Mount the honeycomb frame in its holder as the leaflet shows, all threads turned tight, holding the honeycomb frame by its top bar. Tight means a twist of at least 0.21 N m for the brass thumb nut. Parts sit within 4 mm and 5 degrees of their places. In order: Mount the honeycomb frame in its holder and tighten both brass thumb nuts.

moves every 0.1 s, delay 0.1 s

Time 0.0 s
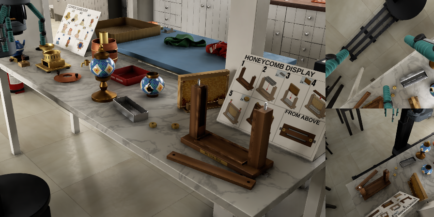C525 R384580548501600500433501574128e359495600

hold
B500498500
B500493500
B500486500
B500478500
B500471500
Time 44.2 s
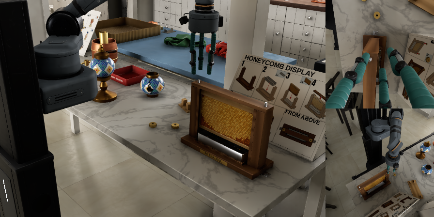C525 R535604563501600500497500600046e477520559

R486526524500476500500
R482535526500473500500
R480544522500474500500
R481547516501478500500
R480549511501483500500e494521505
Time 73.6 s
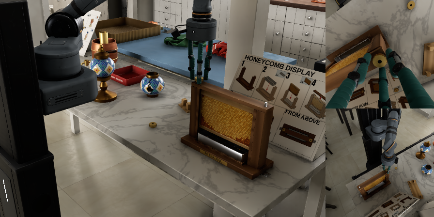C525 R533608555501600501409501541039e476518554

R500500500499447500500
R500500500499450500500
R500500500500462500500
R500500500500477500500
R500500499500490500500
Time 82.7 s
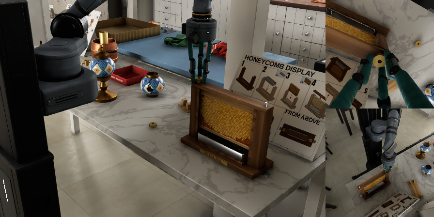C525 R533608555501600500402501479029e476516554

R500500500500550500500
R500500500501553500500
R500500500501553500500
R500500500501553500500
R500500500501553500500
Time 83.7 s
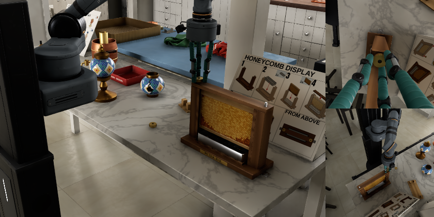C525 R533608555501600500514499599028e476518554

R500500500500554500500
R500500500500553500500
R500500500501554500500
R500500500501554500500
R500500500500554500500e494522498
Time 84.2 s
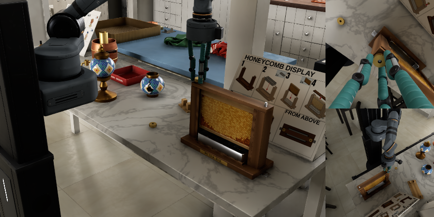C525 R533608555501600500591499541028e476519554

R500500500500553500500
R500500500500552499500
R500500500500548499500e496507499
R500500500500543500500
R500500500500537500500
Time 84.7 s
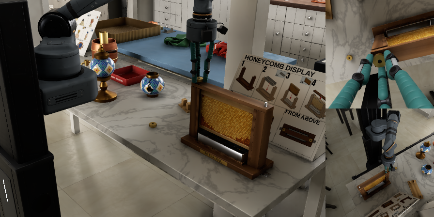C525 R533608555501600500587499451028e474527554

R500500500500533500500
R500500500500529500500
R500500500500525500500
R500500500500521500500
R500500500500517500500
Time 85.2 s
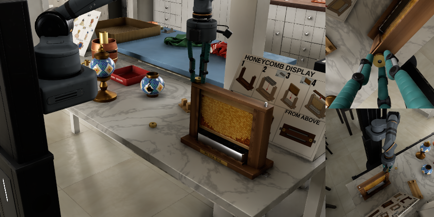C525 R533608555501600500550500413028e474527554

R500500500500510500500
R500500500500500500500
hold
R500500500500498500500
hold
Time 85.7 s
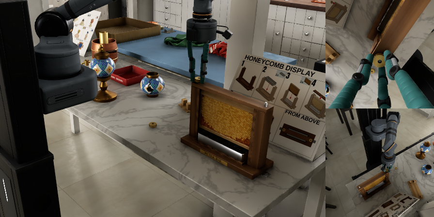C525 R533608555501600500543500410028e474527554

hold
R500500500500500500512
hold
hold
hold
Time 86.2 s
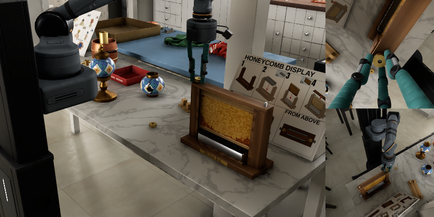C525 R533608555501600500543500410039e474527554

hold
hold
R500491500
R499482501500499500506
R493479505500492500500
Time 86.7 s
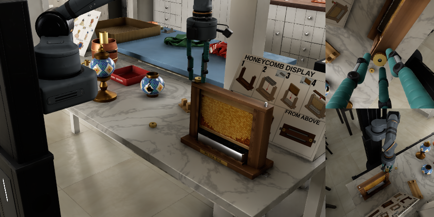C525 R533605555501600500544500410040e474525554

R486481510500484500500
R480488516500476500500
R475498519500470500500
R474508519499467501500
R476513517499466501500
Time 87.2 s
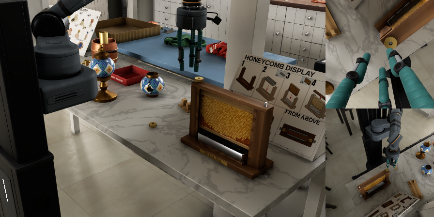C525 R522601563501600500579499439046e464519557

R480515514500470500500
R483514511500476500500e487503502
R487511507500483501500
R491510506500486501500
R490514507500483500500
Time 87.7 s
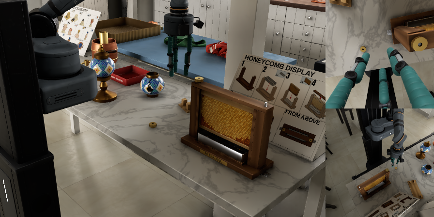C525 R514608568501600500597500477046e458520558

R486520509500478500500
R482526510500472500500
R480533511500468500500
R479538511500466500500
R480540510500465500500
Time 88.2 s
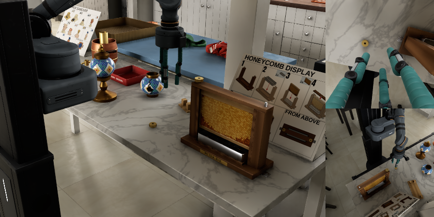C525 R505623574500600500596500529046e454523560

R480542510500465500500e502510509
R480545509500465501500e505513510
R482547509500466501500e506517510
R482546508500468500500e507520511
R486540505501476500500
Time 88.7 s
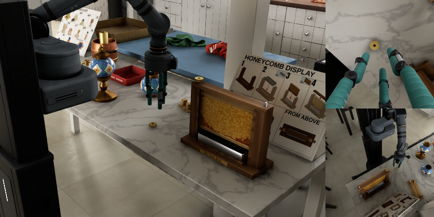C525 R495648579500600499559501581046e457532566

R491532503501485500500
R497522501501493500500
R499513501
R500506500
R500502500
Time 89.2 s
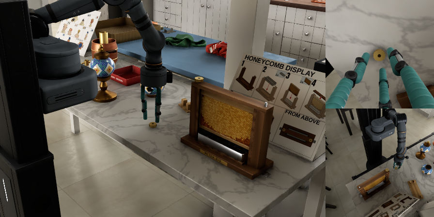C525 R493659580500600500547500588046e459539567

hold
hold
R500508499
R499515499
R499517499
R500514500500500499500
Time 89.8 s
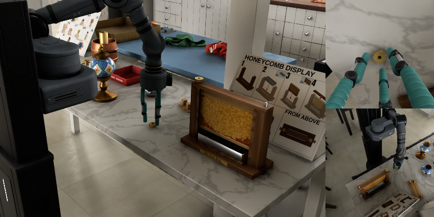C525 R492663579499600500547500588046e461542568

R500508500
R500503500
hold
hold
R500500500500500500471
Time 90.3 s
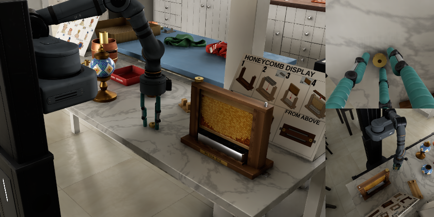C525 R492666579500600500547500588046e461544568

hold
hold
hold
hold
hold
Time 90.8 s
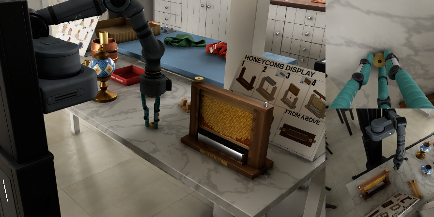C525 R492666579500600500547500588029e461544568

hold
hold
R500498500
R500492500
R500485500
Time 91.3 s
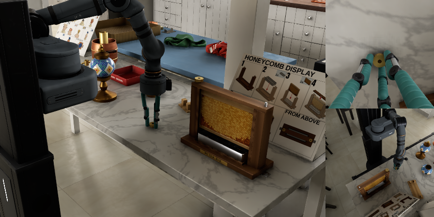C525 R493665579500600500547500588028e461543568

R499482500
R499484500
R500491500
hold
hold
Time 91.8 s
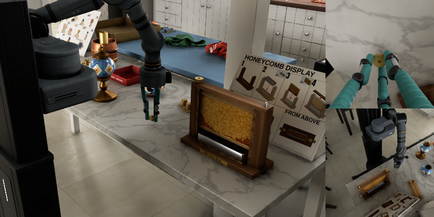C525 R492658579500600500547500588028e459538567

R503491498500495500500
R507481495500488500500
R511469492500481501500
R514460490500475501500e496478490
R517453488500471501500
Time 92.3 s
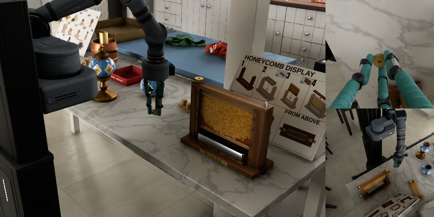C525 R497646576500600500523500597028e458530564

R518450487500469500500
R520450487500468500500
R521451487499467500500
R522452484499467500500
R525454481500467501500
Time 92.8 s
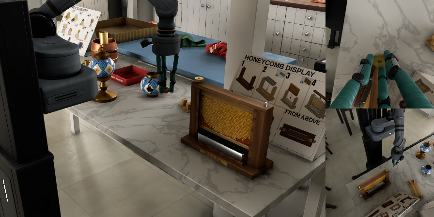C525 R507620569501600500464501593028e456516559

R529458478500468501500
R532462475500468501500e517495491
R535468472500469500500
R537472469500470500500
R540477466500472500500
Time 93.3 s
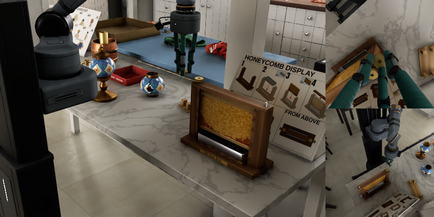C525 R524600555501600500418500558028e466513554

R541482464500474500500
R542487464500475500500
R541489464500476500500
R542491463500477499500
R542493463500479499500
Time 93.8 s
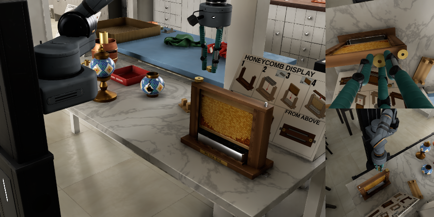C525 R545592536500600500401500515028e488516544

R542495463501481499500e541516473
R543498464501483499500e542518471
R543502464500486499500
R543505464500490499500
R541510465500494499500
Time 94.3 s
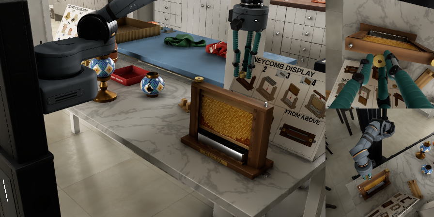C525 R568592516499600499401499486028e511525528

R537514469501497498500
R527518478
R516520488
R507517496
R502511500
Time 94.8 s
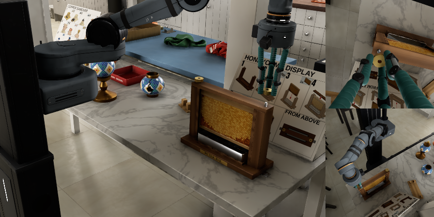C525 R580601506500600500401500483028e523535517

R500505501
hold
hold
hold
R499501499
R498502497
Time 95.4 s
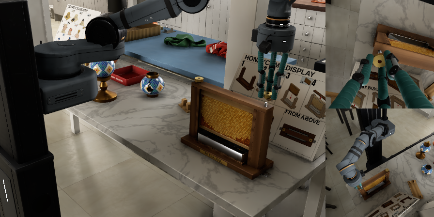C525 R580603506501600500401501484028e522535518

R498502496
R498502496
R499503498e498504501
R499504499
R499505500
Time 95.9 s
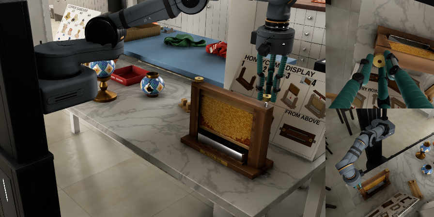C525 R579604504501600500401501484028e521536517

R500505500
R500505500
R500505500
R500505500
R500504499
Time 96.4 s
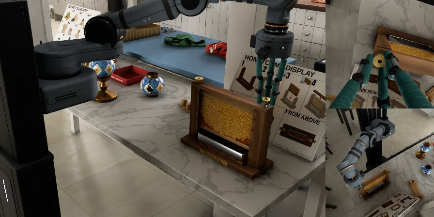C525 R579607504501600501401501484028e521537518

R500502499
hold
hold
R500502499500515500500
R500501499500532500500
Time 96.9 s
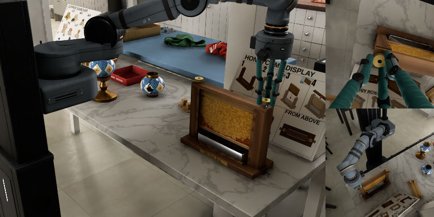C525 R579607504501600501400501492028e522538518

R500501499500544500500e502511501
R500501499500550500500
R500501499500553500500
R500501499500553500500
R500501499500554500500e503512500
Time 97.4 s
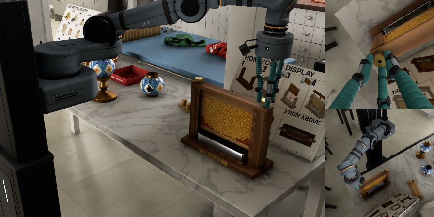C525 R579607504501600500432501573028e522542518

R500501499500554500500
R500501498500554500500
R500501499500554500500
R500501499500553500500
R500501499500553500500e500501500
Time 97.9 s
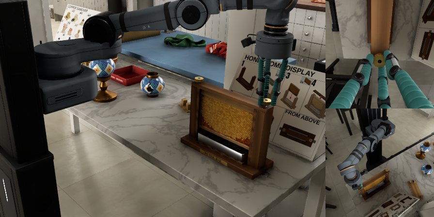C525 R579607504501600500524500597028e523548519

R500501498500554500500e500496499
R500501498501554500500
R500501499501553500500e501502498
R500501499500553500500
R500501499500554500500e500500500
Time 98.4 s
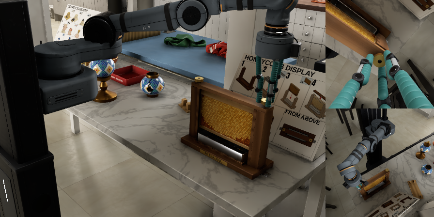C525 R579607504501600500594499533028e523548518

R500501499500554500500
R500501499500554500500e500499500
R500501499500553500500e500498500
R500501499500553500500e500500500
R500501499500553500500e499497500
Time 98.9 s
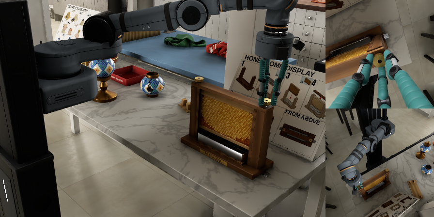C525 R579607504501600500579499439028e523548518

R500501499500554500500
R500501499500554500500e500500500
R500501499500553500500
R500501499500552500500e500501500
R500501499500545500500
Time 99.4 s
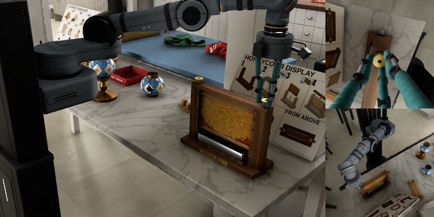C525 R579607504501600500493500400028e523548518

R500501499500535500500
R500501499500520500500
hold
hold
R500500500500500500500
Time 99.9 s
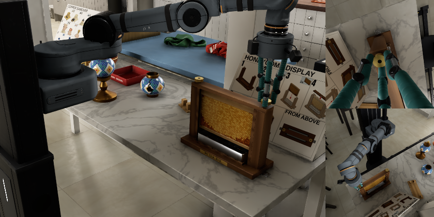C525 R579607504501600500460500408028e523549518

hold
hold
hold
R500500500500500500511
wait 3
R500500500500498500500
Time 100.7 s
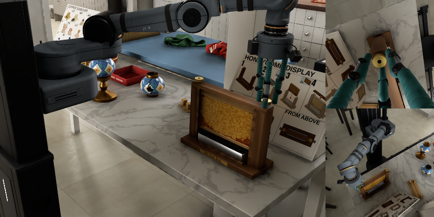C525 R579607504501600500460500408039e523549518

R500500500500487500500
R500501499500473500500
R500501499500460500500
R500500500500453500500
R500499501500449500500
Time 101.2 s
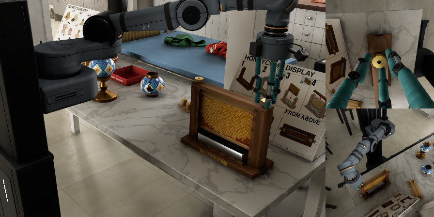C525 R579608504501600500504500400039e523545518

R500499500500448499500
R500500500500448499500
R500500500500448500500e500493499
R501500500500449500500
R501500499500448500500
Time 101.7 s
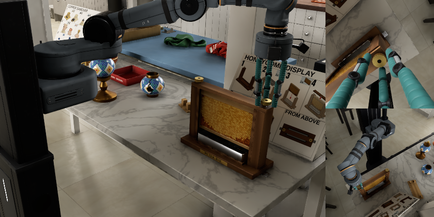C525 R579608504501600500585499447039e522540518

R500500500500448500500
R500499500500448500500
R500500500500448500500
R500500500500449500500
R500500500500448500500
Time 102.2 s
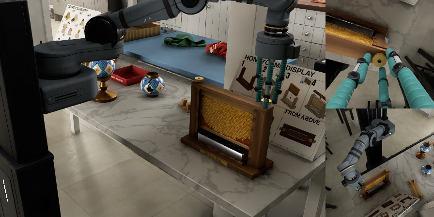C525 R579608504501600500592499539039e521534517

R500499500500448500500e500494498
R500500500500448500500
R500500500500448500500
R500500500500448500500
R500500500500448500500
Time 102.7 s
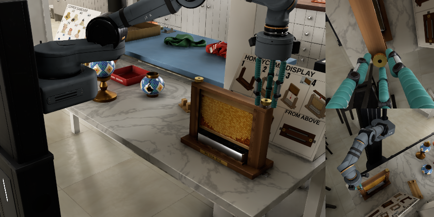C525 R579608504501600500520500598039e521530516

R500500500500448500500
R500500500500449500500
R500500500500449500500
R500500500500448500500
R500499500500448500500
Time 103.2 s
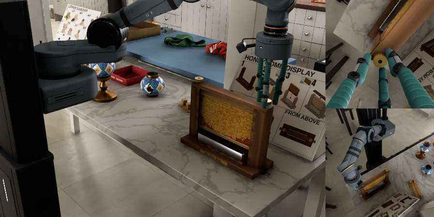C525 R579608504501600500431501572039e521526514

R500500500500449500500
R499500500500460501500
R500500500500475500500
R500500500500488500500
hold
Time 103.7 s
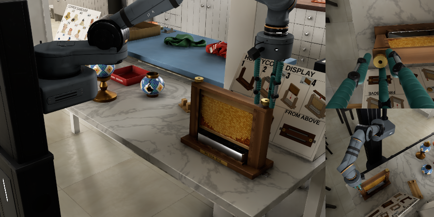C525 R579608504501600500400501510039e521525512

hold
R500500500500500500479
hold
hold
hold
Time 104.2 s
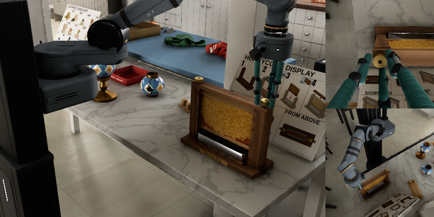C525 R579608504501600500400501508030e521525512

R500500499
hold
R500500499500501500500
R500500499500513500500e500503503
R500500499500528500500
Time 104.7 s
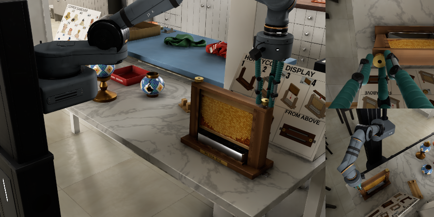C525 R579608504501600500401501511029e521525513

R500500499500540500500
R500500499500547500500
R500500499500551500500
R500500499500552500500
R500500499500553500500
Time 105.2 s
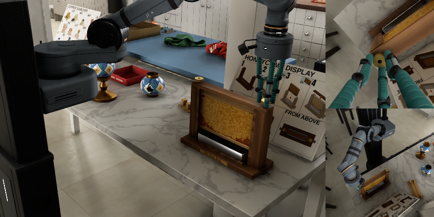C525 R579608504501600500439501580029e521528515

R500500499500553500500
R500500499501552500500e500509503
R500500499501552500500
R500500499500553500500
R500500499500552500500
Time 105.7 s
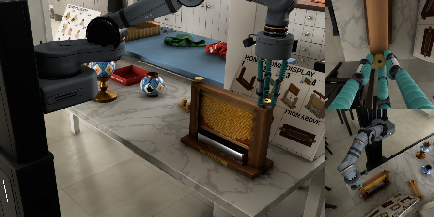C525 R579608504501600501532499595029e521532516

R500500499500552500500
R500500499500552500500
R500500499500553500500
R500500499500552500500e502511502
R500500499500552500500
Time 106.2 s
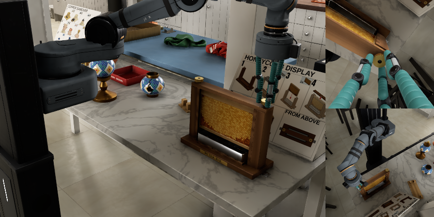C525 R579608504501600500596499527029e521536518

R500500499500553500500
R500500499500553500500
R500500499500552500500e502512501
R500500499500552500500
R500500499500552500500
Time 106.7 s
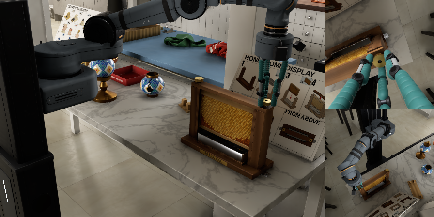C525 R579608504501600500576499435029e522542519

R500500499501552500500
R500500499501552500500
R500500499500552500500
R500500499500552500500e504514499
R500500499500545500500e503507499
